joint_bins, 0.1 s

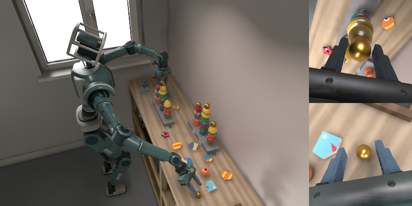R joints 65 81 -96 60 -120 28 59, 443 -767 73, 45 -54 -72, -77 -64 0, 49. L joints 107 -3 -96 61 -72 92 167, 500 -63 288, 0 0 -100, 97 25 0, 42. Torso joints 414. Base. Camera 59 -1300 1166, 22 75 -63, 95 -31 -3

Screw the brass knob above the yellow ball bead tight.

128 128 128 128 128 128 128 112 128 128 128 128 128 128 128 16 128 128 128 128
